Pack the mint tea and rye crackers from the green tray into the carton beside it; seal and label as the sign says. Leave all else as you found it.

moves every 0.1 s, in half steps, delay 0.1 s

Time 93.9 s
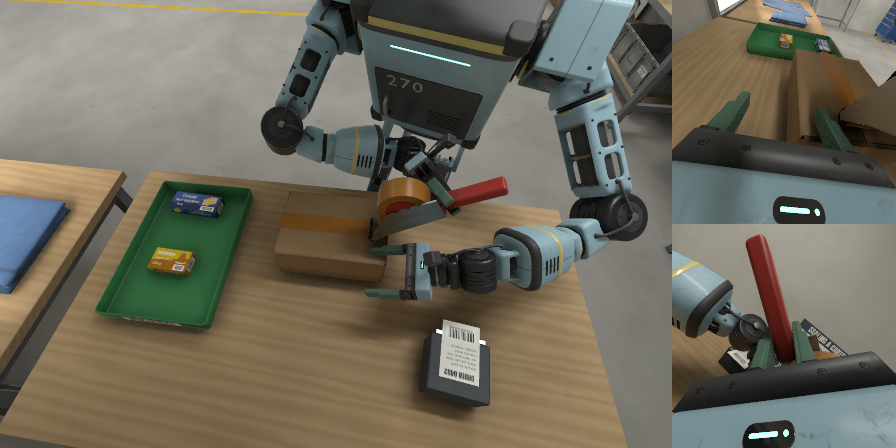C557 R556625341523471407438422509023e468628398 L515658323406532513516506599090e639638345

hold
R517514500501500498500 L502516501
R534520500502500504500 L502518501
R542520500501498506500
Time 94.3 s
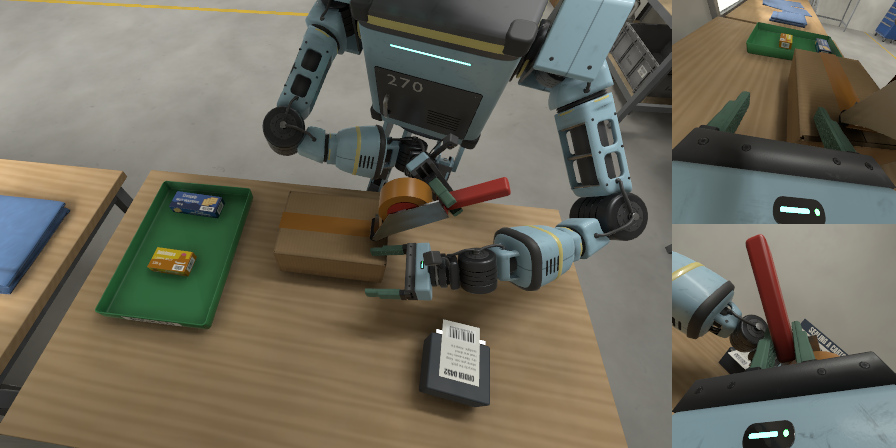C557 R558625341523472407439421509023e469628398 L515658324406532513516506599090e639638345

R536516501501498506500
R529514501502500504500
R521516498502500504500
R515518496
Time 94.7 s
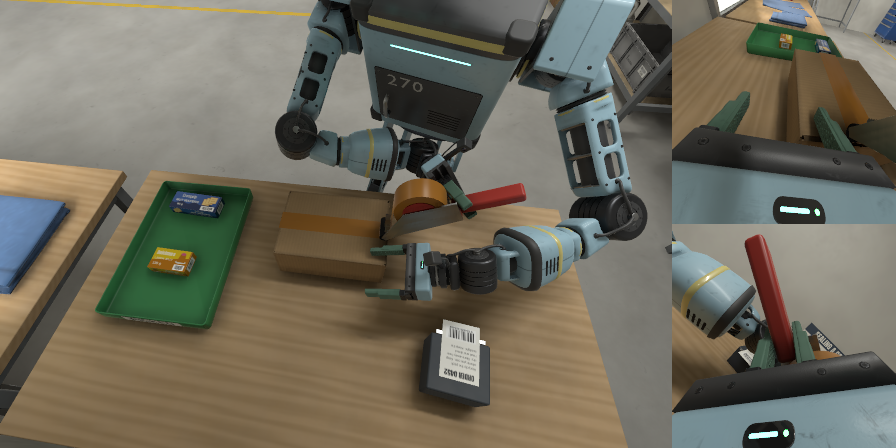C557 R566628341526475407445417507023e475629396 L515659324406532513516506599090e639638345

R510518497500500497500
R504522498
R500524497499500494500
R497524498500500497500
